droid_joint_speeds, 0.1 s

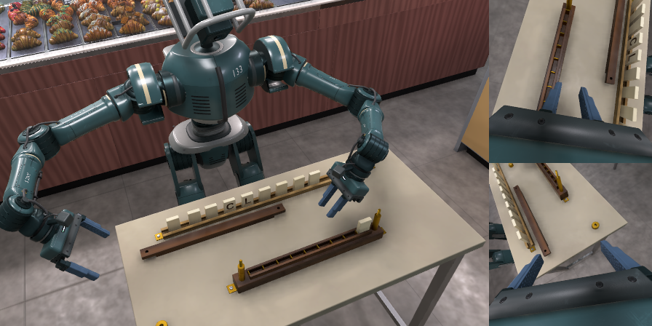R joints 67 77 -56 75 -59 87 -72, 473 -441 1036, 22 61 -76, 94 -34 0, 110. L joints 70 42 -62 83 -81 84 -52, 530 158 986, 0 -52 -85, -100 -1 1, 34. Torso joints 399. Base. Camera 1137 -306 1834, -69 26 -67, 37 93 -3

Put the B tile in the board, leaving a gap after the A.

[0.00, 0.00, 0.00, 0.00, 0.00, 0.00, 0.00, 0.00, -0.12, -0.14, -0.06, 0.61, -0.21, -0.36, 0.64, 0.69, 0.000, 0.000, 0.000, 0.00]
